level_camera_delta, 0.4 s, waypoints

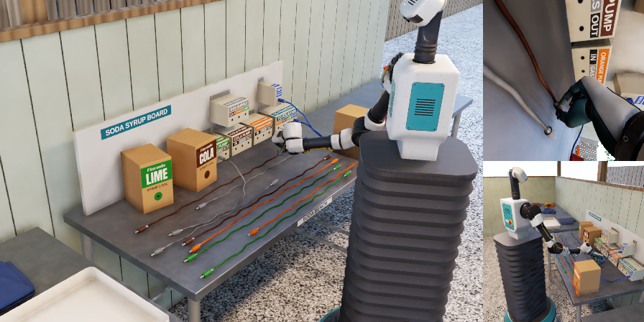R 211 1032 2235, 40 74 54, -79 -2 61, 3, tips 16 34 123, 16 60 125, 7 43 73, -10 40 65, -21 39 59. Base. Camera 1053, 0 44 90, 100 -1 0

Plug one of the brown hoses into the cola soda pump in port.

R500509500500500500506t500496501i499504501m500500500r500500500l501500500 B500500500
